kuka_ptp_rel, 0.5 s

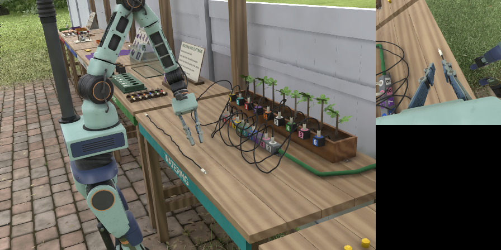R joints -16 28 -11 134 -59 37 -18, 369 -129 969, 1 -59 -81, -98 16 -14, 24. Torso joints 440. Base. Camera -160 -1485 1595, 32 87 -36, 92 -38 -9

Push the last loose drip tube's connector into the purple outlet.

PTP_REL {A1 -4.40, A2 12.96, A3 -1.62, A4 -1.43, A5 -9.18, A6 1.10, A7 5.50}
